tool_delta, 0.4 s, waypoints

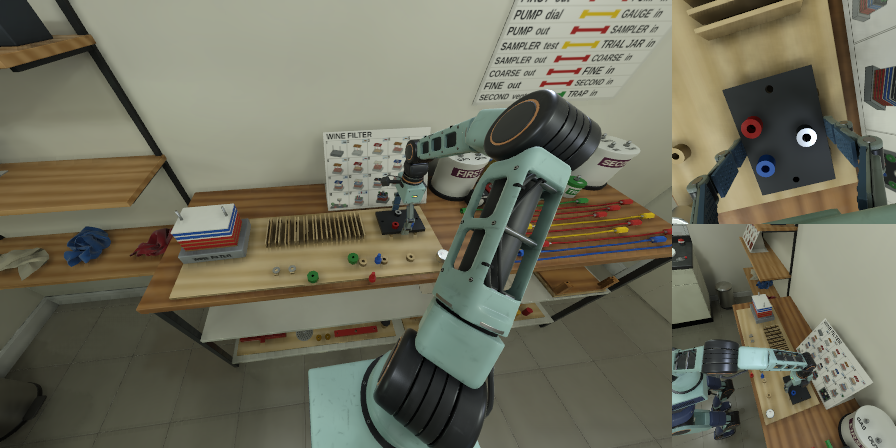R 240 601 591, 0 100 0, -11 0 99, 109. Base. Camera 639, 0 73 69, 100 0 0

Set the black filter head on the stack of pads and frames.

R529501464500500499491 B500500500
